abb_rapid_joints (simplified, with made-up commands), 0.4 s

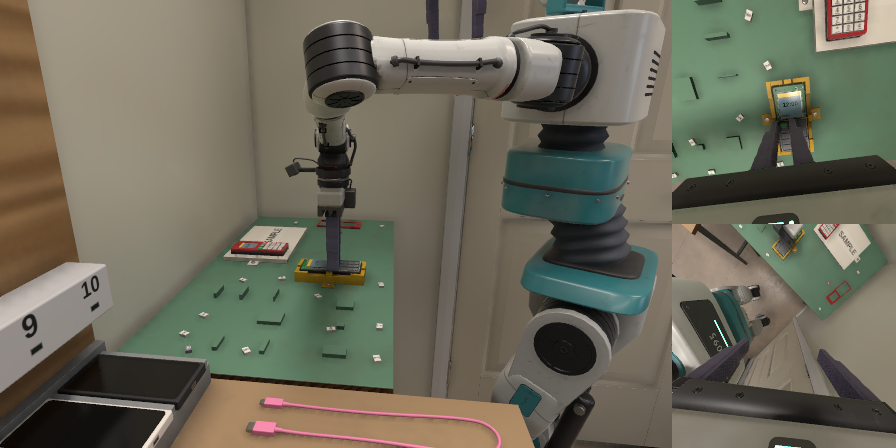R joints 153 7 -106 76 151 -108 0, 313 -27 504, -4 -11 -99, 92 -40 1, 128. L joints 95 61 -117 113 -97 68 -95, 399 295 41, 0 0 -100, 54 -84 0, 19. Torso joints 388. Base. Camera -126 938 388, 60 -74 -30, -78 -63 0
T_ROB_R: MoveAbsJ [152.7,7.2,-105.5,76.3,150.6,-107.8,-0.4], v10, fine, tool0;
T_ROB_R: g_MoveTo 128.0;
T_ROB_L: MoveAbsJ [94.6,60.7,-117.4,112.7,-97.2,67.7,-94.5], v10, fine, tool0;
T_ROB_L: g_MoveTo 18.9;
Set_torso [387.9];
Set_base [0.0,0.0,0.0];

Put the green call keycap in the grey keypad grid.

T_ROB_L: MoveAbsJ [95.3,61.6,-117.0,113.1,-96.6,68.6,-94.7], v10, fine, tool0;
T_ROB_L: g_MoveTo 28.8;
Set_base [-0.2,0.0,0.0];
